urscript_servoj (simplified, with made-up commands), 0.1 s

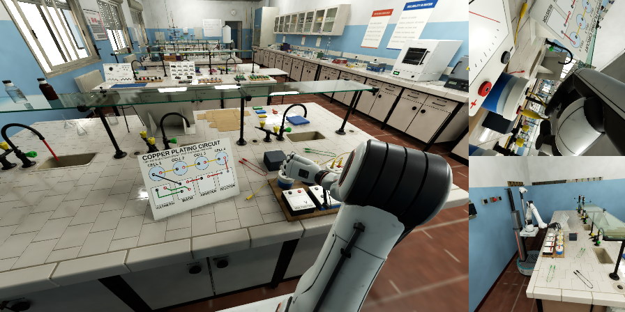R joints 45 18 120 81 75 124, 650 -276 1057, 90 -32 -30, 35 93 5, 1, tips 24 51 154, 25 83 157, 9 62 103, -14 57 91, -31 55 84. Torso joints 516. Base. Camera 27 139 1599, 80 -15 -58, -18 -98 0
servoj([0.7910, 0.3175, 2.0908, 1.4131, 1.3085, 2.1661])
rq_move(254)
set_thumb([0.024, 0.051, 0.154])
set_index([0.025, 0.083, 0.157])
set_middle([0.009, 0.062, 0.103])
set_ring([-0.014, 0.057, 0.091])
set_little([-0.031, 0.055, 0.084])
set_torso([0.516])
set_base([0.000, 0.000, 0.0000])

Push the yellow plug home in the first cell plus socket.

servoj([0.7915, 0.3186, 2.0910, 1.4134, 1.3098, 2.1641])
rq_move(255)
set_thumb([0.025, 0.054, 0.154])
set_index([0.027, 0.077, 0.157])
set_middle([0.009, 0.062, 0.106])
set_ring([-0.014, 0.057, 0.094])
set_little([-0.030, 0.055, 0.085])
